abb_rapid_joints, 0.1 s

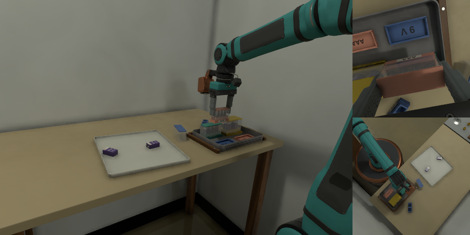R joints -3 -12 119 1 73 -9, 517 28 129, 0 1 -100, -22 98 1, 79. Camera -243 541 367, 88 -37 -29, -37 -93 6
MoveAbsJ [-3.3,-12.2,119.2,0.5,73.0,-9.4], vmax, fine, tool0;
g_MoveTo 79.0;

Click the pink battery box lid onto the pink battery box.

MoveAbsJ [5.4,-13.1,120.9,-0.1,72.3,-17.6], vmax, fine, tool0;
g_MoveTo 68.3;
